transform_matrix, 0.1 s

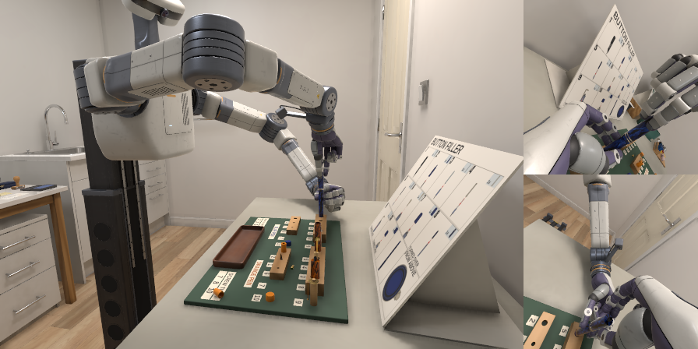R 543 30 964, 0 -1 -100, 19 98 -1, 21, tips 14 29 124, 23 64 126, 7 65 125, -10 40 66, -21 39 60. L 546 35 887, -39 -92 0, -92 39 0, 9, tips 15 -35 125, 24 -59 125, 6 -59 125, -10 -43 56, -22 -41 51. Base. Camera 570 -825 1121, -22 96 -18, 97 22 -3
right matrix: -0.983 0.185 0.005 0.543 0.185 0.983 -0.008 0.030 -0.006 -0.007 -1.000 0.964; gripper: 0.021; thumb: 0.014 0.029 0.124; index: 0.023 0.064 0.126; middle: 0.007 0.065 0.125; ring: -0.010 0.040 0.066; little: -0.021 0.039 0.060
left matrix: 0.001 -0.919 -0.394 0.546 -0.001 0.394 -0.919 0.035 1.000 0.001 0.000 0.887; gripper: 0.009; thumb: 0.015 -0.035 0.125; index: 0.024 -0.059 0.125; middle: 0.006 -0.059 0.125; ring: -0.010 -0.043 0.056; little: -0.022 -0.041 0.051
base: 0.000 0.000 0.000

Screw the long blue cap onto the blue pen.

right matrix: -0.982 -0.187 0.006 0.543 -0.187 0.982 -0.007 0.031 -0.005 -0.008 -1.000 0.964; index: 0.024 0.065 0.126; little: -0.022 0.039 0.059
left matrix: 0.001 -0.919 -0.394 0.545 0.000 0.394 -0.919 0.036 1.000 0.001 0.000 0.887; gripper: 0.000; thumb: 0.018 -0.058 0.116; index: 0.021 -0.046 0.120; middle: 0.006 -0.050 0.120; ring: -0.011 -0.042 0.056; little: -0.021 -0.041 0.052
